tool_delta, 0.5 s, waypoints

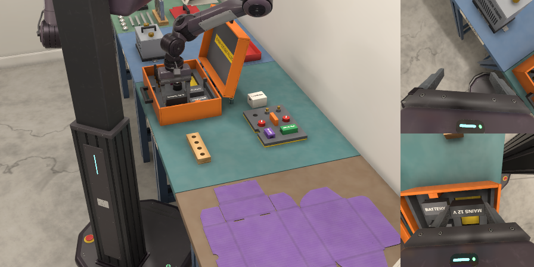R -117 937 1602, 0 100 0, -96 0 -27, 77. L -474 848 1944, 14 94 31, 91 0 -42, 110. Base. Camera 1817, -2 57 82, 100 3 0

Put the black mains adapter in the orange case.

R500502503500500500490 L500500500 B500500500
